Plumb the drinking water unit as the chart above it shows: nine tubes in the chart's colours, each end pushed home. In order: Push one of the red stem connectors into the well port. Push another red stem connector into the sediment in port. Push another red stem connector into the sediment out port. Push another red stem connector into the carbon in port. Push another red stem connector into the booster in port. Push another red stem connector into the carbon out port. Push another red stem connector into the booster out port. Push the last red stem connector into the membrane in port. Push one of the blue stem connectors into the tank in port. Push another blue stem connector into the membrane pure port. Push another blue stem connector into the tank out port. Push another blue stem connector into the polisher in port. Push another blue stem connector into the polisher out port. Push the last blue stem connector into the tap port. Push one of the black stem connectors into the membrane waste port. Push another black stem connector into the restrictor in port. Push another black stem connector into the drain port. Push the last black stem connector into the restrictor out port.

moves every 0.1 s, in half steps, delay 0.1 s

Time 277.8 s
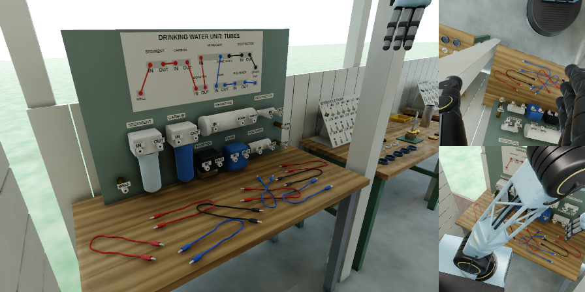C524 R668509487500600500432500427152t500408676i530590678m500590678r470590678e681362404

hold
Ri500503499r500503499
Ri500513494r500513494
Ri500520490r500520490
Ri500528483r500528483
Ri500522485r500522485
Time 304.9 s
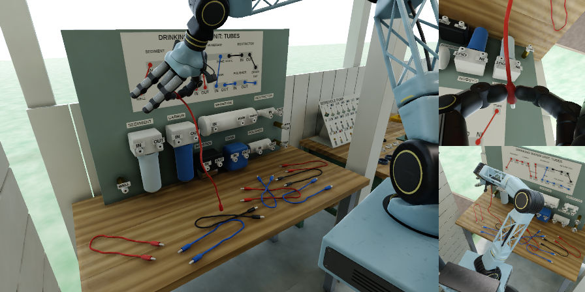C524 R472540441459584536433499426009t500482656i530623658m500514658r470625657e613465434

R504434500
R500464500500502500500
R500486500
R501498503
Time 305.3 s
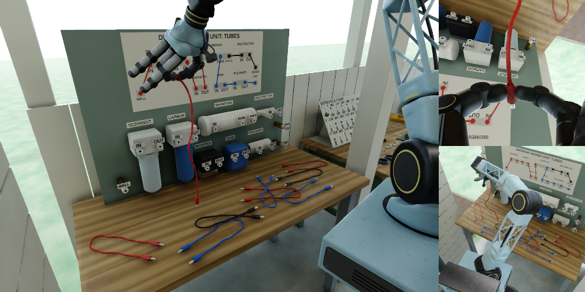C524 R473529441459583539430499429009t500482656i530623658m500514658r470625657e615462429

hold
hold
hold
hold
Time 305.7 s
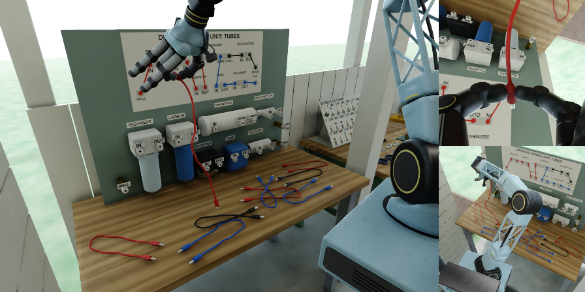C524 R473529441460583539430500429009t500482656i530623658m500514658r470625657e615462429

R500502500
hold
R498502499
hold
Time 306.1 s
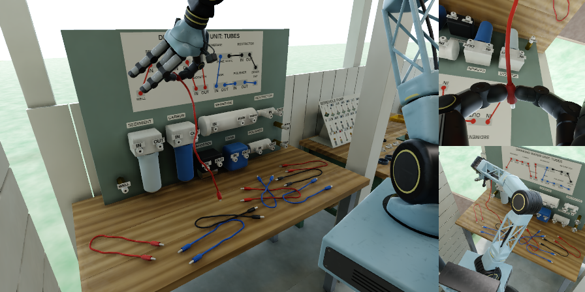C524 R473529441460583539430500429009t500482656i530623658m500514658r470625657e615462429

hold
hold
hold
hold
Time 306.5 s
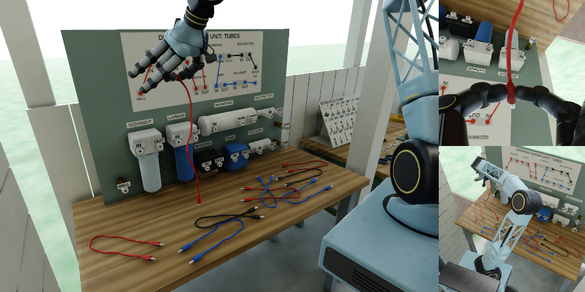C524 R473529441460583539430500429009t500482656i530623658m500514658r470625657e615462429

hold
hold
hold
hold
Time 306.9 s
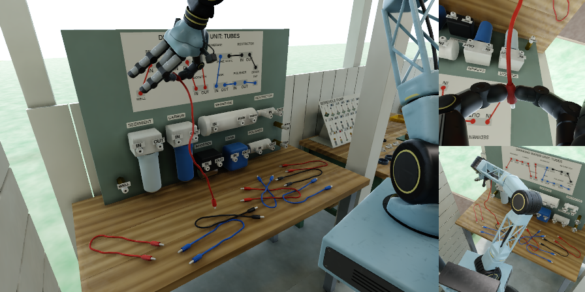C524 R473529441460583539430500429009t500482656i530623658m500514658r470625657e615462429

hold
hold
hold
hold
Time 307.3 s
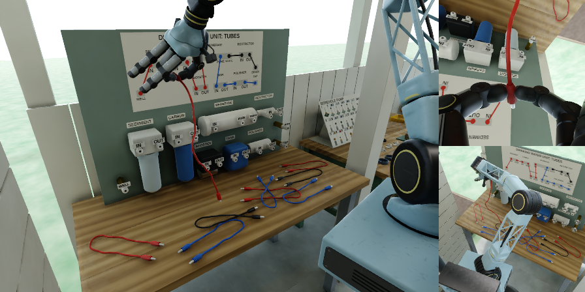C524 R473529441460583539430500429009t500482656i530623658m500514658r470625657e615462429

hold
R489522498499504497500
R475542499498508496500
R458544496498510496500e440492483
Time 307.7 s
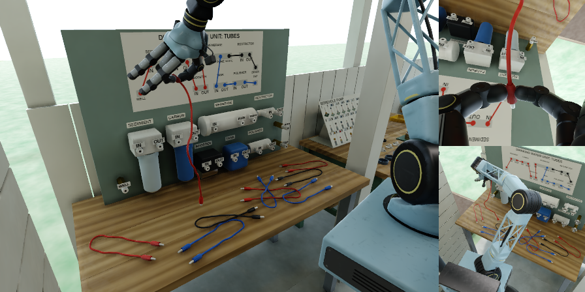C524 R472532441461583540429500430009t500482656i530623658m500514658r470625657e614461429

R453530500496514495500e433490471
R453520497496514495500
R447520498496516495500
R443520501495516497500
